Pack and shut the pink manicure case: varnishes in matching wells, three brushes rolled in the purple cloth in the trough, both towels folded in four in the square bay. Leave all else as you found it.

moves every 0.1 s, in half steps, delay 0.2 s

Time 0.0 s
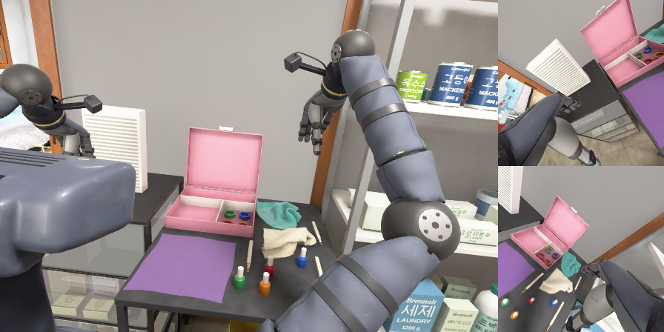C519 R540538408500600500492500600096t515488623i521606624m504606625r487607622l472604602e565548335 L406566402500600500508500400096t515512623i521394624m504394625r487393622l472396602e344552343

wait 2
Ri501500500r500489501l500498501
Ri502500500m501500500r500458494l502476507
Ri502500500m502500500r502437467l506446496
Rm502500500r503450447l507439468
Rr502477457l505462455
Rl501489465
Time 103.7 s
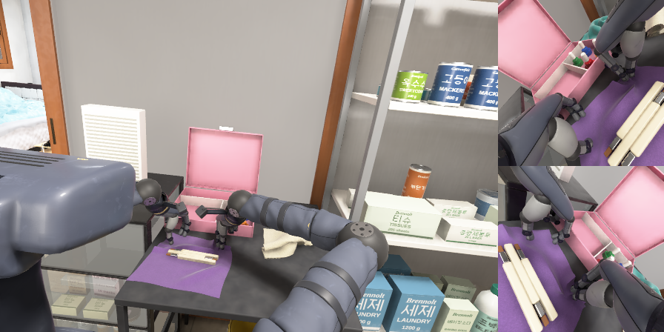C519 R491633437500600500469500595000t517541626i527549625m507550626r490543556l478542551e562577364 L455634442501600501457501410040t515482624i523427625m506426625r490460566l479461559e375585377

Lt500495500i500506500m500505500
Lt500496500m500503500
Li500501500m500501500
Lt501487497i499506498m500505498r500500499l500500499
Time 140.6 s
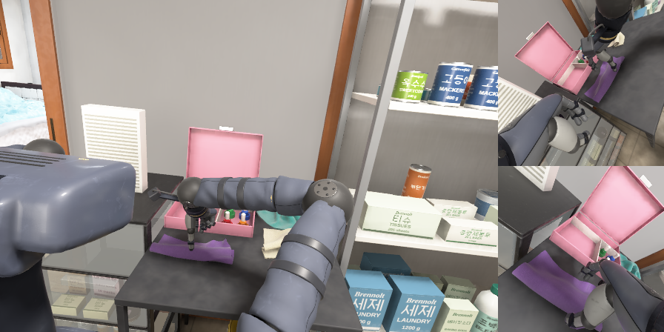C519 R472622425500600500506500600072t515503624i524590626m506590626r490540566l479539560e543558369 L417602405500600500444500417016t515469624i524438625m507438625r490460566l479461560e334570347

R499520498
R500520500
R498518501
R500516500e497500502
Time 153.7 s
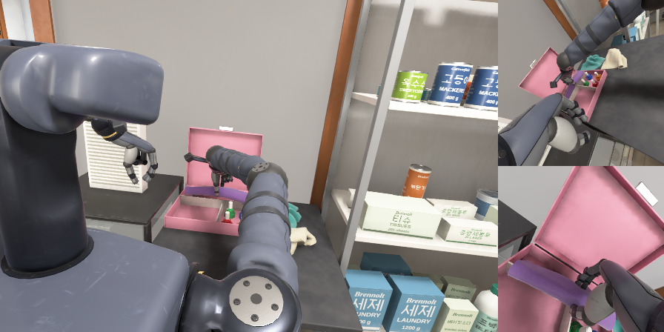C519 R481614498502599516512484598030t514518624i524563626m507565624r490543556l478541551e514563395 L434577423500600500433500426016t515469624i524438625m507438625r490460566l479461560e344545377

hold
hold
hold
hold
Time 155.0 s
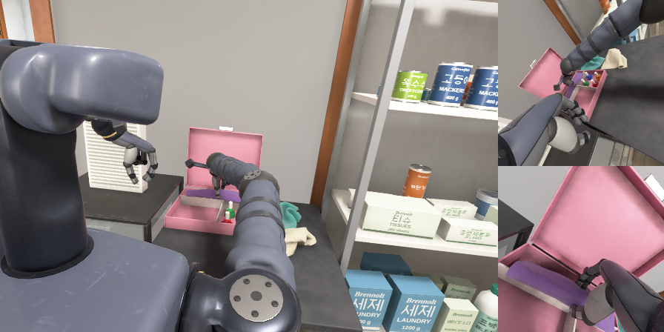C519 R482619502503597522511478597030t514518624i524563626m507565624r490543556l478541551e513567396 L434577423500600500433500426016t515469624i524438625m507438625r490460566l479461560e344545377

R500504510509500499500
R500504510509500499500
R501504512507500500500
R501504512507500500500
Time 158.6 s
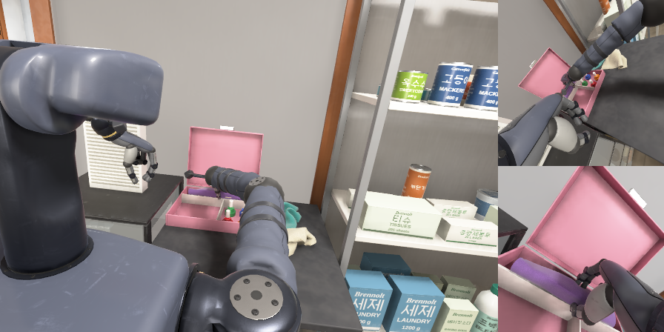C519 R482621506504591541511459590030t514521624i525565626m507567625r490543556l478541551e516570396 L434577423500600500433500426016t515469624i524438625m507438625r490460566l479461560e344545377

R502508489
R501508487
hold
hold
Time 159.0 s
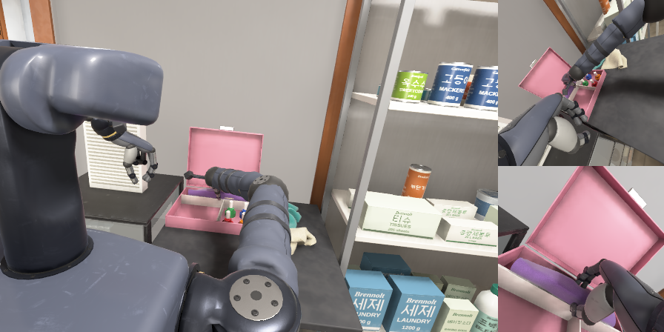C519 R482621505504591541511459590030t514521624i525565626m507567625r490543556l478541551e519569395 L434577423500600500433500426016t515469624i524438625m507438625r490460566l479461560e344545377

hold
hold
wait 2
R500502500
R500496500
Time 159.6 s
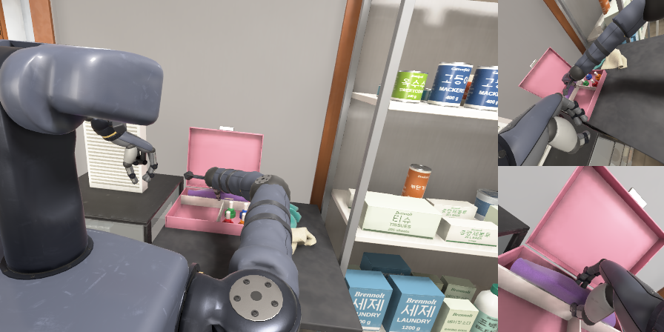C519 R482621504504591541511459590030t514521624i525565626m507567625r490543556l478541551e519568395 L434577423500600500433500426016t515469624i524438625m507438625r490460566l479461560e344545377

R500492500
R500488503
R499488506
R499492508
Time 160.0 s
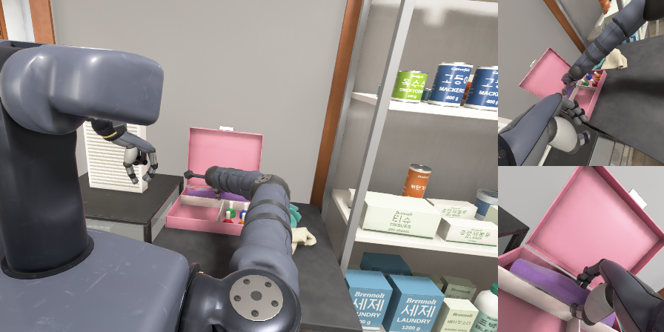C519 R482620505505591540511459591030t514520624i525565626m507566625r490543556l478541551e519568395 L434577423500600500433500426016t515469624i524438625m507438625r490460566l479461560e344545377

R501496512
R500500514
R499502513
R501500512
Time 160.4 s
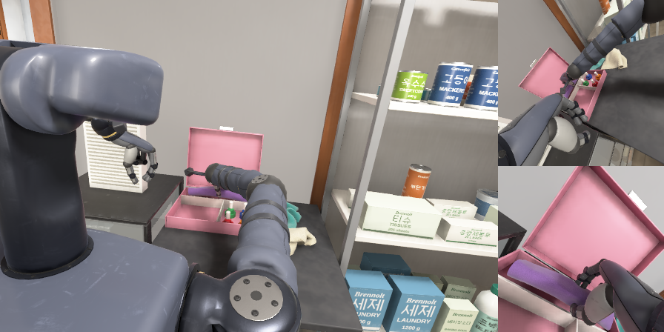C519 R482619507504591540511459591030t514520624i525565626m507566625r490543556l478541551e516569396 L434577423500600500433500426016t515469624i524438625m507438625r490460566l479461560e344545377

R501500512
R499502513
R501506512
R500508507
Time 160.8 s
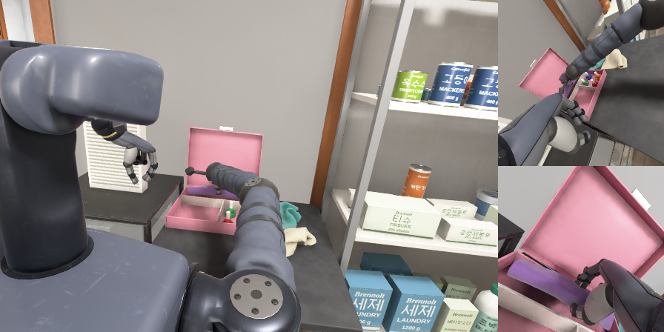C519 R482619510505591540511459591030t514520624i525565626m507566625r490543556l478541551e512572396 L434577423500600500433500426016t515469624i524438625m507438625r490460566l479461560e344545377

R501510504
R501512504
R500514503
R500512503
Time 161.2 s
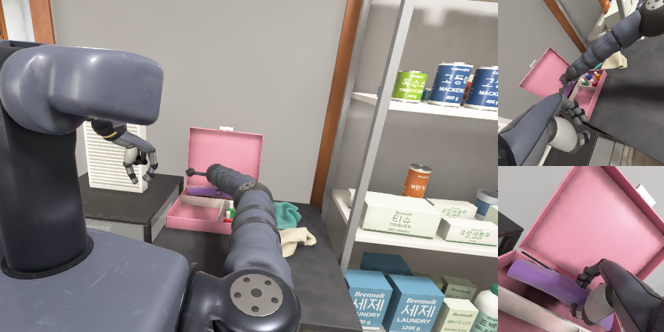C519 R482621511504591540511459591030t514520624i525565626m507566625r490543556l478541551e509575396 L434577423500600500433500426016t515469624i524438625m507438625r490460566l479461560e344545377

R501506502
hold
hold
hold
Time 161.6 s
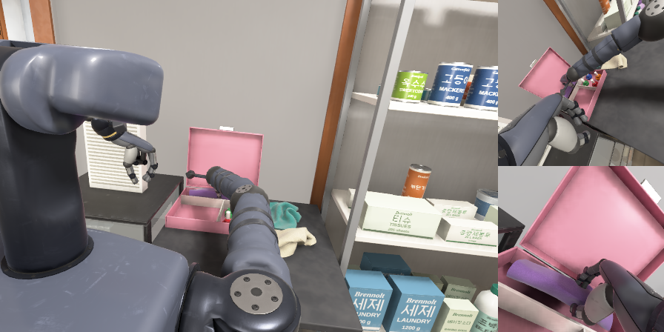C519 R482623512505591541511459591030t514520624i525565626m507566625r490543556l478541551e508576396 L434577423500600500433500426016t515469624i524438625m507438625r490460566l479461560e344545377

R500498500t503520496i498487496m499491497r500500501
R500496500t502511498i499497498m499499499r500498503l500499501
R500494503t501501500i500508499m499507500r500499505l501498506
R500494503t501498500i500511499m500510500r500498505l501498507
R500496500t501497500i499511499m500509500
R500496500m500505500r500500502l500500504
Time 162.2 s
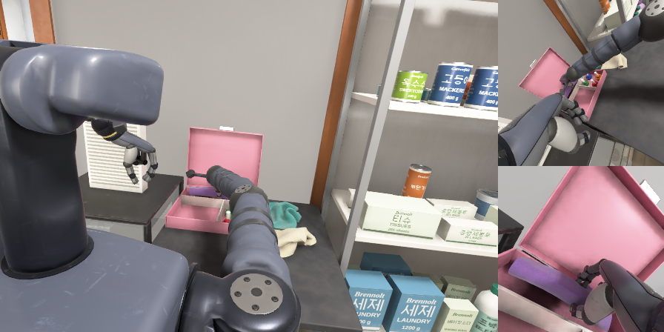C519 R482622512504591540511459591037t515520624i525571625m506572625r490541561l479539556e507576396 L434577423500600500433500426016t515469624i524438625m507438625r490460566l479461560e344545377

Ri499502500m500501500r500500502l500500502
Rr500500502
Rr500500502
Ri500499500r500500502
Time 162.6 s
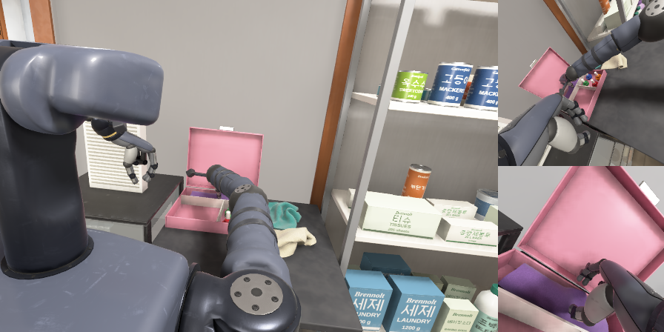C519 R482622512505591540511459591044t515517624i524577625m506576625r490541565l479539560e507576396 L434577423500600500433500426016t515469624i524438625m507438625r490460566l479461560e344545377

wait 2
R499486496
R499474491
R504466488
R506468481
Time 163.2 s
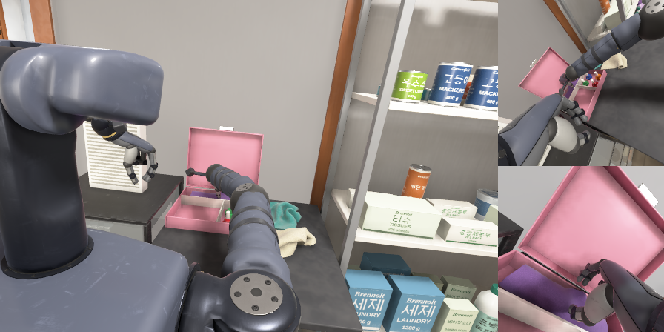C519 R482619511505591541511459591044t515517624i524577625m506576625r490541566l479539560e510574396 L434577423500600500433500426016t515469624i524438625m507438625r490460566l479461560e344545377

R513468469497498500500
R519472457496498501500
R526474450494498502500
R526478447494496502500
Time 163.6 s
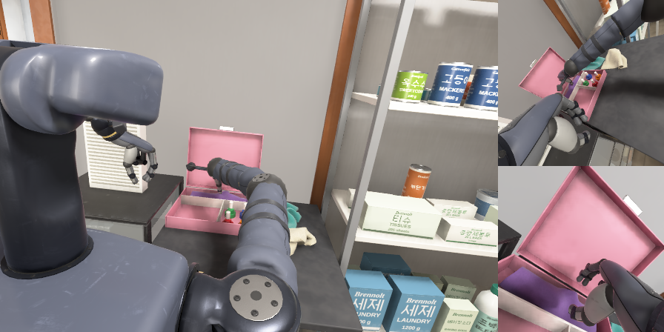C519 R484613505504592540510460591044t515517624i524577625m506576625r490541566l479539560e521565395 L434577423500600500433500426016t515469624i524438625m507438625r490460566l479461560e344545377

R526478447494496499500
R526480447493496500500
R524480451493496500500
R522484458496496501500
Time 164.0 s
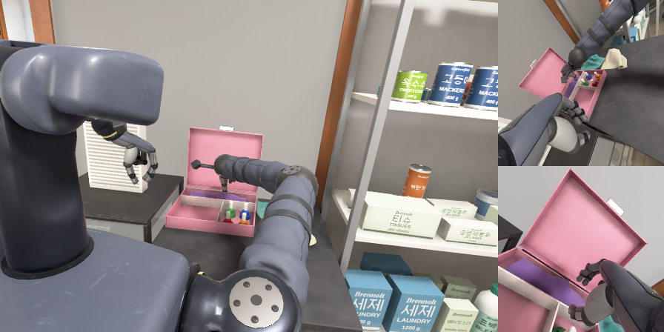C519 R490608494503593536508464593044t515517624i524577625m506576625r490541566l479539560e536559390 L434577423500600500433500426016t515469624i524438625m507438625r490460566l479461560e344545377

R513490476
R504498492
R499500498497500500500
hold
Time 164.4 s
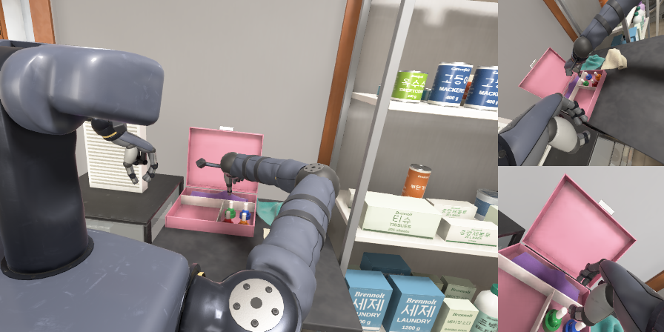C519 R493606488502594535506465593044t515517624i524577625m506576625r490541566l479539560e542556387 L434577423500600500433500426016t515469624i524438625m507438625r490460566l479461560e344545377

R500500500
R503500498500498500500t500504500i500497500m500496500
R522504489496488501500t500505500i500496500m500495500
R541506478493478500500i500496500
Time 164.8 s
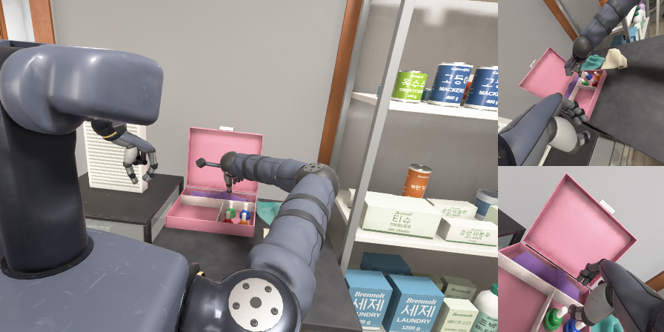C519 R493606487502594534506466594043t515518624i524576625m506576625r490541566l479539560e543556387 L434577423500600500433500426016t515469624i524438625m507438625r490460566l479461560e344545377

R557508470490472500500t500503500i500496500m500497500
R561508465487468499500t500504499i500499500
R562508463487466499500t500501500i500498500
R561508465487466499500t500505499i500498500m500497499l500500499
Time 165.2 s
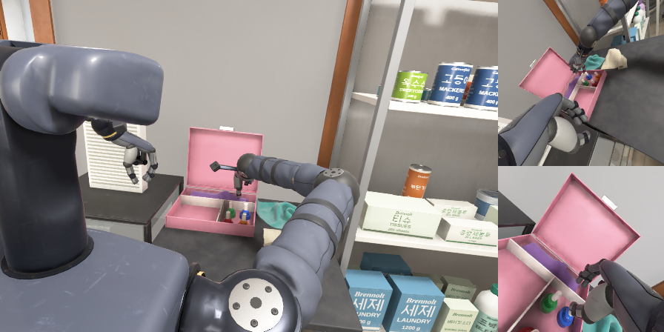C519 R504608481497596527487473595033t516523624i524571625m506571625r490541566l479539560e555557380 L434577423500600500433500426016t515469624i524438625m507438625r490460566l479461560e344545377

R562510466488466496500t499499500i500499500m500500501l501500500
R562510466488466496500t500505500i500498500m500497500l500500499
R561510465488466496500t500498501i500501501m500501501l500500501
R561510465488466494500m500501500e527522476
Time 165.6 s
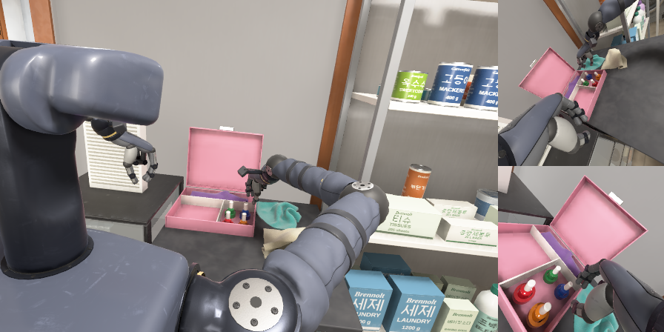C519 R517610473493598517463482591029t515525624i524570625m506569625r490541566l479539559e565561372 L434577423500600500433500426016t515469624i524438625m507438625r490460566l479461560e344545377

R556520465487466492500i500501500e517518486
R547530467487470492500
R533542474489476491500
R519548482489482491500
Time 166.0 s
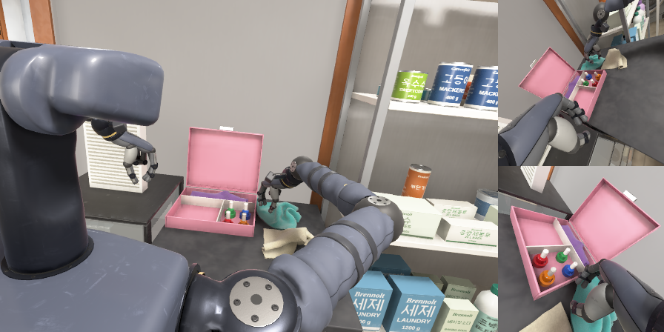C519 R529614465495600506442492581031t515524624i524570625m506570625r490541566l479539560e570566369 L434577423500600500433500426016t515469624i524438625m507438625r490460566l479461560e344545377

R509546489491490494500
R504542495495494496500
R502538499
R502534499
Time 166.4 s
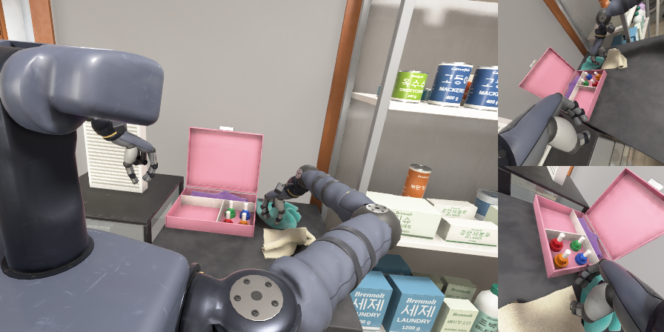C519 R532624463500600500434500575031t515524624i524570625m506570625r490541566l479539560e569570370 L434577423500600500433500426016t515469624i524438625m507438625r490460566l479461560e344545377

R500532500
R499528498
R499522498
R500516500e498500501 Le500500500
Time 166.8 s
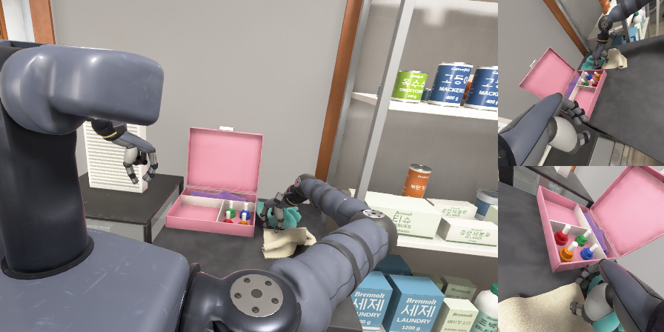C519 R532631462500600500434500575031t515524624i524570625m506570625r490541566l479539560e569574370 L434577423500600500433500426016t515469624i524438625m507438625r490460566l479461560e344545377

R500510500
R500510500
hold
Rm500501500
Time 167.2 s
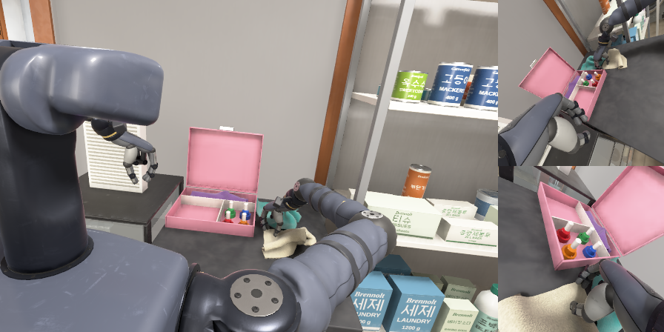C519 R532633462500600500434500575031t515523625i524570625m506570625r490541566l479539560e569574370 L434577423500600500433500426016t515469624i524438625m507438625r490460566l479461560e344545377

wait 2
Rt500506500i500496500m500496500
hold
Ri500496500m500496500
Rt500505499i500496500m500496500
Rt500505500i500496501m500496501
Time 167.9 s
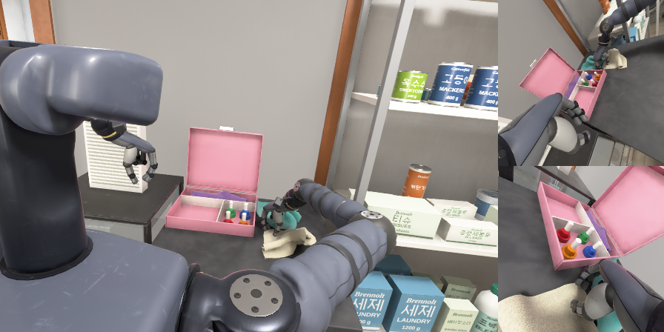C519 R532633462500600500434500575024t515527625i524566625m506566625r490541566l479539560e569574370 L434577423500600500433500426016t515469624i524438625m507438625r490460566l479461560e344545377

Ri500496500m500496500
Rt500504500i500495500m500495500
Rt500505500i500494500m500495500
Rt500505500i500495500m500496500
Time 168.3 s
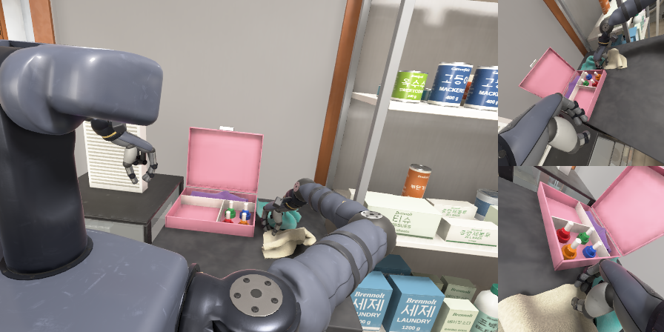C519 R532633463500600500434500575015t515531625i524562625m506561625r490541566l479539560e569574370 L434577423500600500433500426016t515469624i524438625m507438625r490460566l479461560e344545377

Rt500505500i500494500m500495500
Rt500506499i500494499m500495500
Rt500506499i500494499m500495500
Rt500506500i500494500m500495500
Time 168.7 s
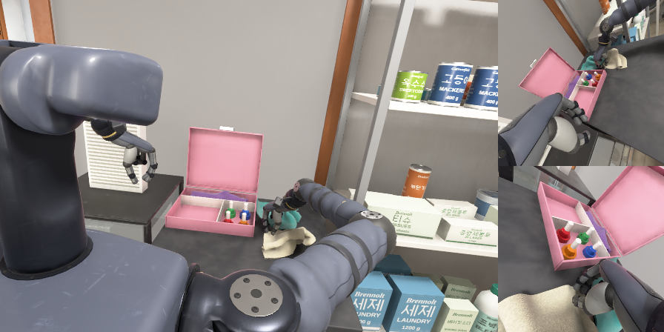C519 R532633462500600500434500575003t515536625i524554626m506555625r490541566l479539560e569574370 L434577423500600500433500426016t515469624i524438625m507438625r490460566l479461560e344545377

Rm500495500
Rt500506500i500496499m500495500
Rt500507499m500495500
Rt500507499m500498500
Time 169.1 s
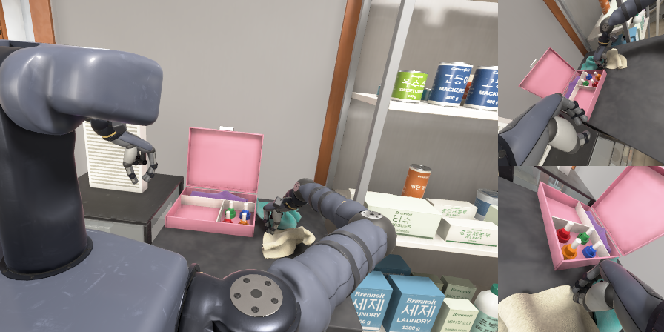C519 R532633462500600500434500575000t515540625i524549625m507550626r490541566l479539560e569574370 L434577423500600500433500426016t515469624i524438625m507438625r490460566l479461560e344545377

Rt501512496i498496499m499495498r500500499l500500499
Rt501520492i497492497m499492495r500500497l501500497
Rt502526488i496488495m498489493
Ri496488495r500500497l501500497
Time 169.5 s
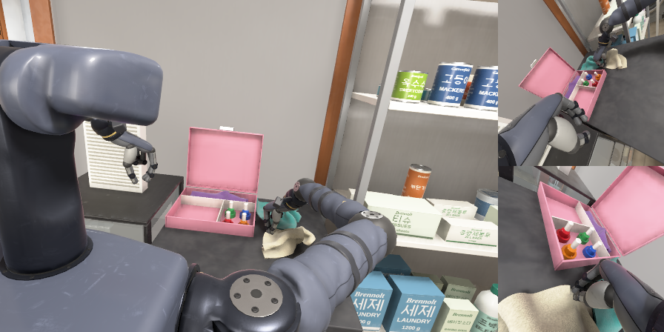C519 R532633462500600500434500575000t515543625i524549625m506547625r490541565l479539559e569574370 L434577423500600500433500426016t515469624i524438625m507438625r490460566l479461560e344545377

Rr500500497l501500497
Rt501523490
Rr500500497l500500498
Rl500500498
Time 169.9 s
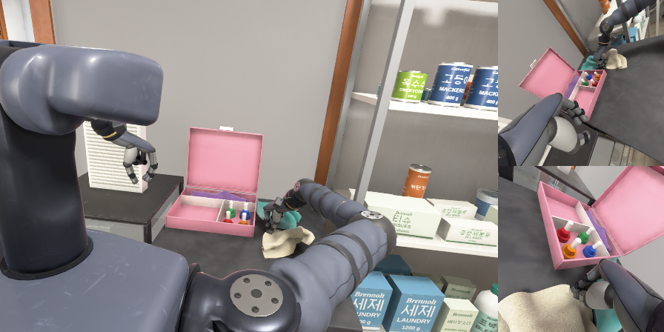C519 R532633462500600500434500575000t517544624i525549625m507546624r490540561l480539555e569574370 L434577423500600500433500426016t515469624i524438625m507438625r490460566l479461560e344545377

R500504500r500501497l500500498
R500496500l500501498
R500490500r499501498
R500484500i495488495r499501498l500501499
R500480503l500501499
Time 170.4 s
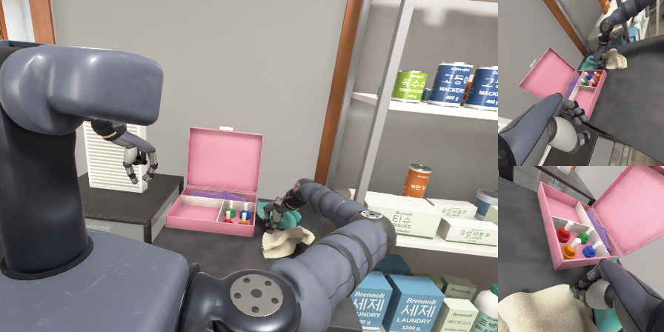C519 R532632463500600500434500575000t517545625i525549625m507546624r491541558l479540552e569573370 L434577423500600500433500426016t515469624i524438625m507438625r490460566l479461560e344545377

R500480503t501523490r500501499l500501499
R500482503r500501499l500501499
R501484504t498498500i498502500m499505501r500500502l500500501
R500484507r500499505l501499504
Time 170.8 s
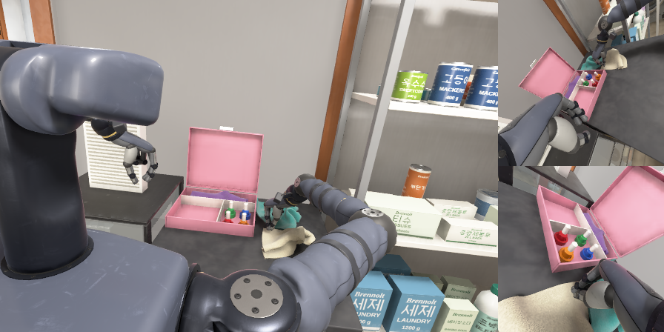C519 R532629463500600500434500575000t517545625i526548625m507546624r490542556l478541551e569572370 L434577423500600500433500426016t515469624i524438625m507438625r490460566l479461560e344545377

R500484507r500498507l501498506
R500484507t499504498i499499499m500501500r500499506
R500484507r500500502
R499486506t500504499
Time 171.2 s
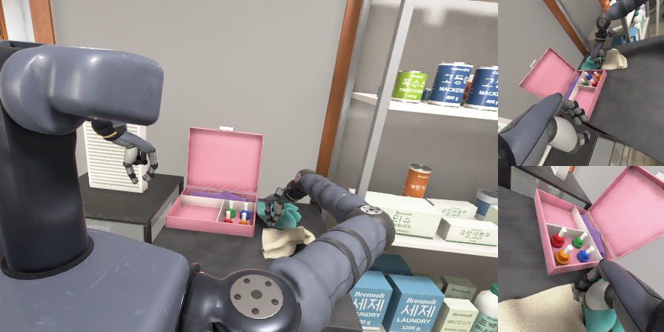C519 R532625464500600500434500575000t515542625i524549625m506549624r490541562l479540556e568571372 L434577423500600500433500426016t515469624i524438625m507438625r490460566l479461560e344545377

Rt500504499i500501500m500500501
Rm500501501
Rt500503499i501502501
Ri501502500r500500501
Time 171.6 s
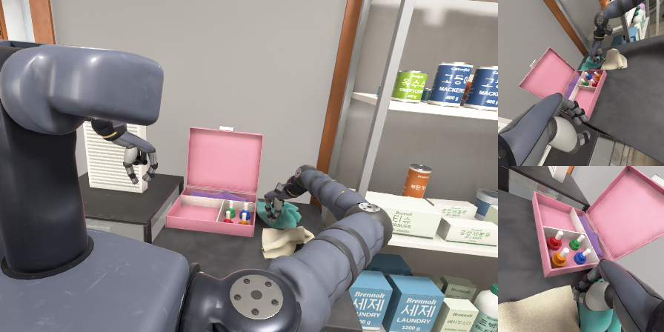C519 R532623465500600500434500575000t515541625i523548625m506549624r490541563l479539557e567570372 L434577423500600500433500426016t515469624i524438625m507438625r490460566l479461560e344545377

Rl500500501
hold
Rt499502499
Ri501502500
hold
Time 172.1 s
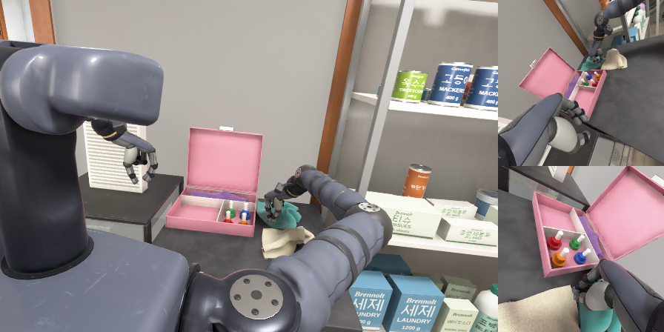C519 R532623465500600500434500575000t515541624i524549625m506549625r490541564l479539558e567570372 L434577423500600500433500426016t515469624i524438625m507438625r490460566l479461560e344545377

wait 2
Rm500501501
hold
Rt499502499
R502502499t499501499i502506502m500502501
R504510492t499492500i502512502m500511501r500499501
R504516485t499479501i502522502m500523502l500500501
R505520482501500502500t499474500i500526499m500523500r500500502
R506522484i500520498m500519499l500500501
R505522489t500490499i498511498m500510499r500500501
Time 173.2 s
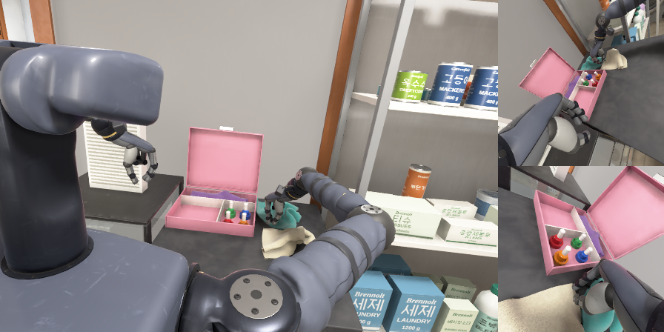C519 R533625463500600500434500575020t514529625i526563628m506565627r490540565l478539558e569572370 L434577423500600500433500426016t515469624i524438625m507438625r490460566l479461560e344545377

R503520493t501497500e504500495
R502522496m500501500
R502520499
R500516500i500499500
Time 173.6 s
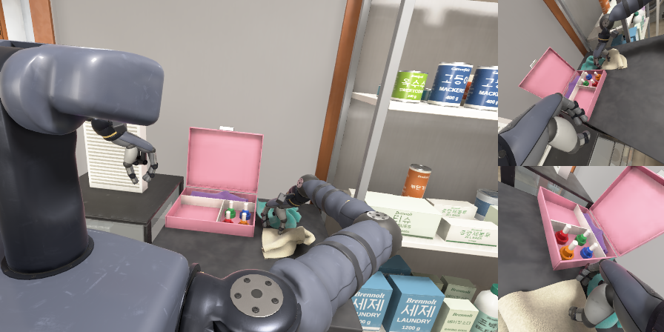C519 R534630461499600500434499575049t514515624i524579626m506579625r490540566l478539559e571573368 L434577423500600500433500426016t515469624i524438625m507438625r490460566l479461560e344545377

R498512501
R500512500
R500512500t501501500
Rt501502500
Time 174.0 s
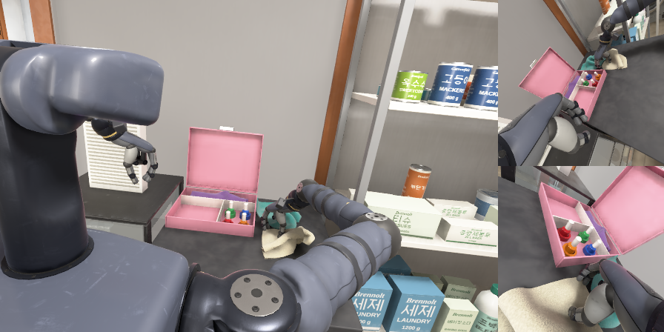C519 R534633461499600500434499575049t514514624i524578626m506578625r490540566l478539559e570574369 L434577423500600500433500426016t515469624i524438625m507438625r490460566l479461560e344545377

R500512500500500500500
Ri500501500
Rt501503500m501500500
Rt501507500i500494500m500494500
Rt501513500i500488500m500488500
Ri500487500m500488500
